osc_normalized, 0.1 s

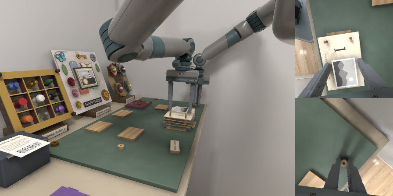R 587 -471 31, 0 0 -100, -57 -82 0, 18. L 481 -157 80, 0 0 -100, 90 43 0, 75. Base. Camera 37 490 295, 69 -69 -22, -70 -71 3

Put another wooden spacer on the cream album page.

[-0.043, 0.092, 0.070, 0.000, -0.003, -0.029, 0.80, -0.005, 0.121, 0.038, 0.000, 0.000, 0.000, -0.17, 0.000, 0.000, 0.000]
